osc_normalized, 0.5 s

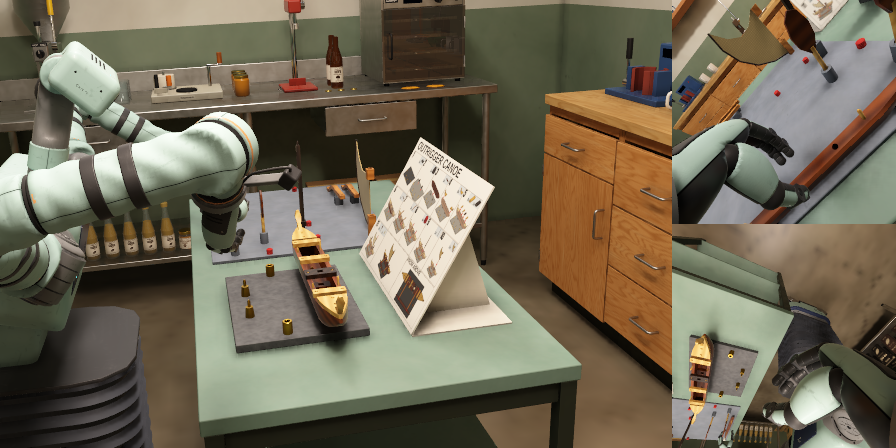R 403 -384 319, 31 93 -20, -42 -5 -90, 20, tips 13 23 105, 20 55 105, 5 56 105. L 390 512 55, 1 0 -100, -100 0 -1, 34, tips 12 -16 105, 20 -62 106, 6 -62 105. Base. Camera 357 -1330 626, 17 93 -32, 98 -20 -5

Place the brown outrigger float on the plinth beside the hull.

[0.000, 0.000, 0.000, 0.000, 0.000, 0.000, 0.50, 0.000, 0.000, 0.000, 0.000, 0.000, 0.000, 0.000, 0.000, 0.000, 0.000, -0.015, -0.107, -0.001, 0.015, 0.000, 0.17, 0.000, 0.000, 0.000, 0.000, 0.000, 0.000, 0.000, 0.000, 0.000, 0.000, 0.000, 0.000]
